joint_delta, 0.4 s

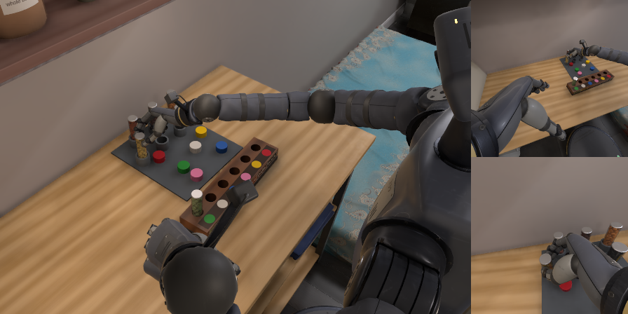R joints 57 20 -60 66 27 -41 94, 761 -66 98, 33 63 -70, 88 -47 0, 23, tips 15 29 124, 23 68 125, 6 67 125, -10 40 63, -21 39 57. L joints 2 73 44 133 110 -92 50, 334 286 363, -12 -50 -86, -99 10 8, 96, tips 15 12 123, 21 -106 124, 4 -106 125, -13 -107 122, -28 -104 102. Torso joints 690. Base. Camera 144 569 907, 32 -63 -71, -87 -50 5

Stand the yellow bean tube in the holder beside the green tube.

R510515511549508455503485t501505499i500495499m500496499r500500496l500500497 L500500501501500499501500 B500500500
